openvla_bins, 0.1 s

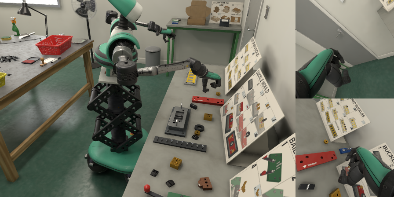R 347 -43 1265, 20 86 46, 89 -36 29, 19, tips 17 23 106, 17 71 108, 6 43 74, -9 40 66, -21 39 60. L 197 -492 2002, 36 63 69, -91 40 10, 14, tips 17 -27 106, 17 -67 108, 6 -44 74, -10 -40 66, -21 -39 60. Base. Camera 731, -1 -86 -51

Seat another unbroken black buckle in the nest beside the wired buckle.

121 138 111 128 135 133 51 128 128 128 128 128 128 128 128 128 128 128 128 128 128 128 128 128 128 128 128 128 37 128 128 128 128 128 128 128 128 128 128 128 128 128 128 128 128 128 128
